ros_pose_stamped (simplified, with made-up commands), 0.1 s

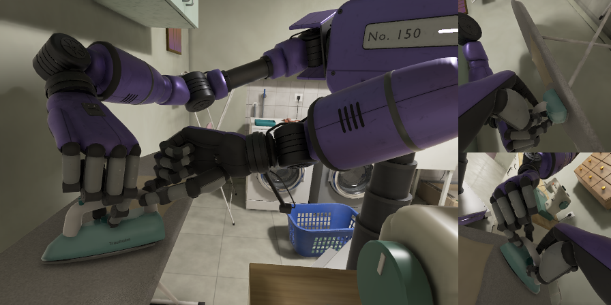R 899 -298 856, 17 7 -98, -19 98 4, 8, tips 26 58 216, 27 109 218, 11 77 123, -17 71 110, -37 69 100. L 814 -281 874, 92 -23 -33, 24 97 -1, 5, tips 21 -60 216, 29 -103 219, 11 -79 110, -18 -75 98, -39 -73 89. Camera 1043 200 1132, -67 -68 -29, -72 69 4
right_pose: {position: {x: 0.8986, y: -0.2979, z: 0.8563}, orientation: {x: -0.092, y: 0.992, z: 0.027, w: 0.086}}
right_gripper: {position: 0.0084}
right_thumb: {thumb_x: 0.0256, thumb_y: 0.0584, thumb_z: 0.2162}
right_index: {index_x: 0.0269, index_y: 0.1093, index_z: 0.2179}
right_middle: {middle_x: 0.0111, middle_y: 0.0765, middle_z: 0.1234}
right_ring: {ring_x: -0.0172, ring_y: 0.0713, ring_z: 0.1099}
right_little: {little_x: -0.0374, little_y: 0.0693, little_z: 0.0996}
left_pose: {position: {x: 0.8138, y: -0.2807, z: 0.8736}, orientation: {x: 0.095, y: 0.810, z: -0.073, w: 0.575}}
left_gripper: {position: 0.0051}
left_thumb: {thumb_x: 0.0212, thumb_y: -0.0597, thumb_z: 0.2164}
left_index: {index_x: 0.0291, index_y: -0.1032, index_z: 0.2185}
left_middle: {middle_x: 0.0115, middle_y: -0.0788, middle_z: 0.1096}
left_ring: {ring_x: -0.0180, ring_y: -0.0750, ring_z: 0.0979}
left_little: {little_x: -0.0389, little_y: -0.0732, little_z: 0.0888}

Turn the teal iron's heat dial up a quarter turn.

right_pose: {position: {x: 0.8976, y: -0.2978, z: 0.8559}, orientation: {x: -0.092, y: 0.992, z: 0.026, w: 0.085}}
right_gripper: {position: 0.0000}
right_thumb: {thumb_x: 0.0299, thumb_y: 0.0884, thumb_z: 0.2052}
right_index: {index_x: 0.0320, index_y: 0.0818, index_z: 0.2079}
right_middle: {middle_x: 0.0111, middle_y: 0.0763, middle_z: 0.1181}
right_ring: {ring_x: -0.0172, ring_y: 0.0715, ring_z: 0.1052}
right_little: {little_x: -0.0364, little_y: 0.0702, little_z: 0.0959}
left_pose: {position: {x: 0.8148, y: -0.2819, z: 0.8733}, orientation: {x: 0.100, y: 0.809, z: -0.072, w: 0.575}}
left_gripper: {position: 0.0000}
left_thumb: {thumb_x: 0.0220, thumb_y: -0.0892, thumb_z: 0.2063}
left_index: {index_x: 0.0334, index_y: -0.0727, index_z: 0.2064}
left_middle: {middle_x: 0.0110, middle_y: -0.0785, middle_z: 0.1095}
left_ring: {ring_x: -0.0183, ring_y: -0.0755, ring_z: 0.0973}
left_little: {little_x: -0.0378, little_y: -0.0724, little_z: 0.0893}
